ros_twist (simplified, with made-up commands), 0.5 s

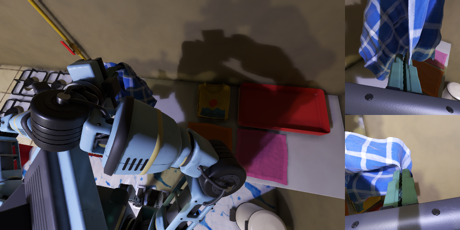R 493 -120 575, 81 14 -57, 57 10 82, 2. L 463 -33 354, 41 -90 -15, -91 -41 -6, 2. Base. Camera 280 -347 898, 33 16 -93, 16 -98 -11

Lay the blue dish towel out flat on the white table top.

right_twist: {linear: {x: 0.000, y: 0.000, z: 0.000}, angular: {x: 0.00, y: 0.00, z: 0.00}}
right_gripper: {position: 0.003}
left_twist: {linear: {x: 0.026, y: 0.074, z: 0.043}, angular: {x: 0.42, y: -0.21, z: 0.44}}
left_gripper: {position: 0.003}
cmd_vel: {linear: {x: 0.000, y: 0.000}, angular: {z: 0.000}}
